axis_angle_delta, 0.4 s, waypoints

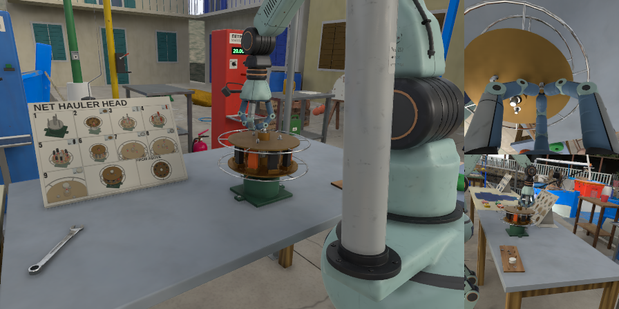R 421 -16 194, 0 0 -100, 64 -77 0, 10, tips 0 -13 132, 11 6 132, -11 6 132. Base. Camera -271 539 403, 78 -54 -31, -56 -83 2

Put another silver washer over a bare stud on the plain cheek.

position: 0.0 0.0 -0.2; gripper: 0.0; thumb: 0.0 0.3 -0.2; index: -0.5 -0.3 -0.3; middle: 0.4 -0.3 -0.3
